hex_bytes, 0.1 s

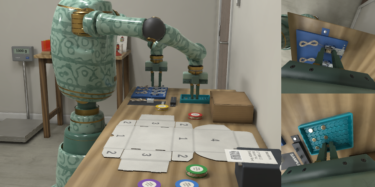R 247 414 1593, 0 100 0, 99 0 -12, 10. L 80 397 1814, 0 100 0, 99 0 -13, 25. Base. Camera 1252, 0 24 97, 100 0 0

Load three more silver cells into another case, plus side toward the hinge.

800800800800800800EB4800800800800800800B9C800800800
